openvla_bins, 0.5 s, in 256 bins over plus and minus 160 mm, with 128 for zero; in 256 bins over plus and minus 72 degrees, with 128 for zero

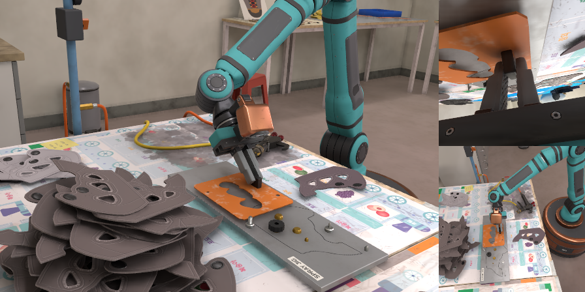R 75 68 1014, 39 87 -29, 81 -18 56, 12. Base. Camera 464, 4 -93 -36

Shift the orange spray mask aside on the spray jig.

110 98 146 128 128 128 0 128 128 128
